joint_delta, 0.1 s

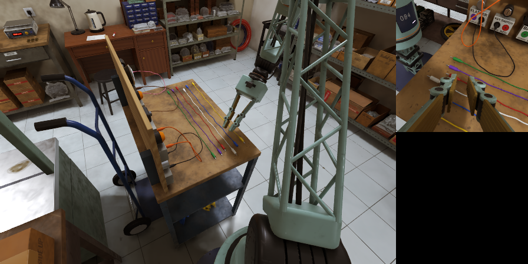R joints 39 49 103 24 70 15, 560 -262 946, -23 67 -71, 94 33 1, 24. Torso joints 155. Camera 51 173 1585, 61 -31 -73, -46 -89 0

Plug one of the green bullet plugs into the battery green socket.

R501497519488489497500
